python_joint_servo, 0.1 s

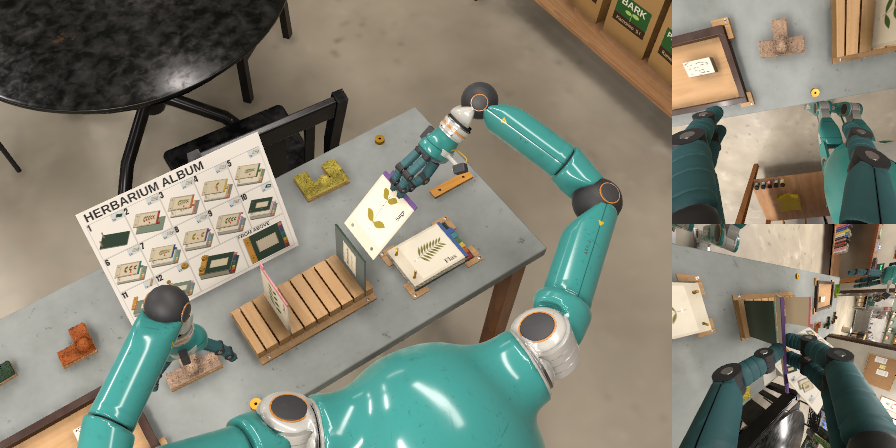R joints 93 70 -43 89 -45 86 122, 494 -132 282, -20 74 -64, -16 62 77, 0, tips 0 -7 145, 12 7 146, -12 7 146. L joints 90 130 -45 136 -53 92 -53, 271 364 243, 0 1 -100, 0 -100 -1, 126, tips 0 75 145, 12 -74 147, -12 -74 147. Torso joints 412. Base. Camera -402 269 1620, 53 -15 -83, -32 -95 -3
right.servo_j([1.623, 1.227, -0.753, 1.551, -0.792, 1.494, 2.138])
right.gripper.move(0.000)
right.move_thumb(0.000, -0.007, 0.145)
right.move_index(0.012, 0.007, 0.146)
right.move_middle(-0.012, 0.007, 0.146)
left.servo_j([1.578, 2.270, -0.782, 2.380, -0.928, 1.604, -0.925])
left.gripper.move(0.126)
left.move_thumb(0.000, 0.075, 0.145)
left.move_index(0.012, -0.074, 0.147)
left.move_middle(-0.012, -0.074, 0.147)
torso.move(0.412)
base.move(0.000, 0.000, 0.000)

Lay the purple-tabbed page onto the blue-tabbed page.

right.servo_j([1.433, 1.276, -0.686, 1.480, -0.666, 1.503, 1.938])
right.move_thumb(0.000, 0.012, 0.134)
right.move_index(0.012, -0.008, 0.139)
right.move_middle(-0.012, -0.009, 0.139)
left.servo_j([1.577, 2.269, -0.781, 2.380, -0.929, 1.606, -0.924])
